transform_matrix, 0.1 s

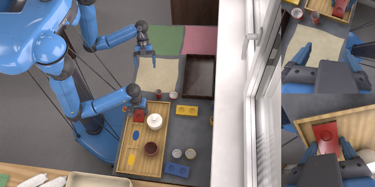R 311 -114 26, 0 0 -100, 100 -1 0, 70. L 319 131 125, 7 -57 -82, -99 -12 0, 94. Base. Camera 649 -856 1479, -20 50 -84, 98 16 -14
right matrix: 0.007 1.000 -0.004 0.311 1.000 -0.007 0.000 -0.114 0.000 -0.004 -1.000 0.026; gripper: 0.070
left matrix: 0.096 -0.993 0.070 0.319 -0.812 -0.119 -0.571 0.131 0.576 -0.002 -0.818 0.125; gripper: 0.094
base: 0.000 0.000 0.000

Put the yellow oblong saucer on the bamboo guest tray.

right matrix: 0.007 1.000 -0.001 0.311 1.000 -0.007 0.000 -0.114 0.000 -0.001 -1.000 0.032
